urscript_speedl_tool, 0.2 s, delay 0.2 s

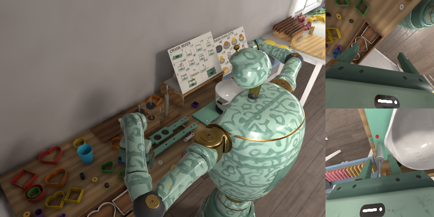R 580 928 1454, -1 100 0, -75 -1 -66, 44. L -101 825 641, 0 100 -1, 95 0 -31, 110. Base. Camera 1943, 0 65 76, 100 0 0

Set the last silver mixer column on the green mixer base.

speedl(in_tool([0.002, 0.003, -0.114, 0.00, 0.00, 0.00]), a=5) # right
rq_move(152) # right
speedl(in_tool([0.000, 0.000, 0.000, 0.00, 0.00, 0.00]), a=5) # left
rq_move(0) # left
set_base([0.000, 0.000, 0.00])
